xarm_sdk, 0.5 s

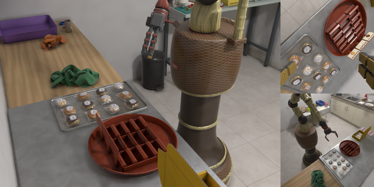R 470 205 248, 46 31 -83, 46 72 52, 132. Base. Camera 980 1226 778, -36 -77 -53, -91 43 -1
arm.set_servo_cartesian([470.1, 205.4, 248.3, 148.2, 10.8, 140.5])
arm.set_gripper_position(850)
base.move(0.0, 0.0, 0.0)

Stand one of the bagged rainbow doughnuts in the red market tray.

arm.set_servo_cartesian([519.2, 226.0, 273.4, 139.1, -23.3, 102.6])
